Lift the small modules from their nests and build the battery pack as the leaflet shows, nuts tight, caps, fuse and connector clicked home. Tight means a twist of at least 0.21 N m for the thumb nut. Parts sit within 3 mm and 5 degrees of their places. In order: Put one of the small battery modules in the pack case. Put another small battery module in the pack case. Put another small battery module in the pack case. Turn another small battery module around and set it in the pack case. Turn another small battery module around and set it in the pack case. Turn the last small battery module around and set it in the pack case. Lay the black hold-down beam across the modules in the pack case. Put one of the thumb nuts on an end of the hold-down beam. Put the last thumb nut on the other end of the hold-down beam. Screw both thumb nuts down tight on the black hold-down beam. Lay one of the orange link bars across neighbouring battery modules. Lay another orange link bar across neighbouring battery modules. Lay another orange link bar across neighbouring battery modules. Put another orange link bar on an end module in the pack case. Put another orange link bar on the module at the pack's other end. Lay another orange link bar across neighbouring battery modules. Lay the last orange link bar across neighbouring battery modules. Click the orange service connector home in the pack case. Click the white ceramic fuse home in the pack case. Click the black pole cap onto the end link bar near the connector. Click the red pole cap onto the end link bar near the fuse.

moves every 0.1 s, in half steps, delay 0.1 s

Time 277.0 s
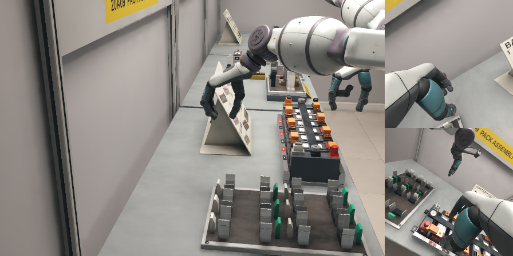C521 R621603583498600499401498513035t521520653i521597655m509554592e640523692 L523606571499600506599501487035t521470653i534415655m510415655e618542471

hold
hold
hold
hold
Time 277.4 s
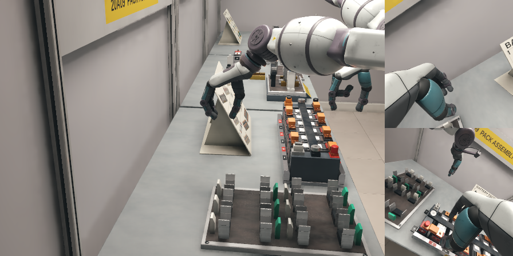C521 R621603583498600499401498513035t521520653i521597655m509554592e639523692 L523606571499600506599501487035t521470653i534415655m510415655e618542471

done
